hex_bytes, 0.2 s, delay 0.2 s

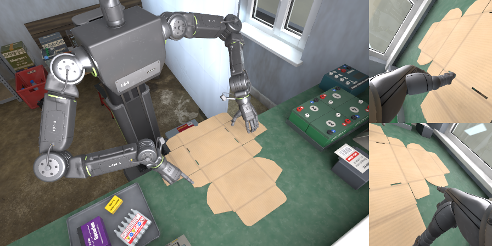R -103 802 412, -8 98 21, 86 17 -49, 81, tips 15 -24 97, 22 120 83, 5 34 54, -8 31 49, -16 26 54. L 223 783 660, 9 98 17, -34 -13 93, 45, tips 69 -31 87, 18 -88 105, 4 -89 105, -11 -90 102, -24 -88 86. Base. Camera 1616, -6 75 65, 100 8 0

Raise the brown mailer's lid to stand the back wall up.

73D8A283782295271800D8008008008008008008008008008008008007F88177E796C82A8709998658187D6800800800800800800800800800800800800800800800800800800
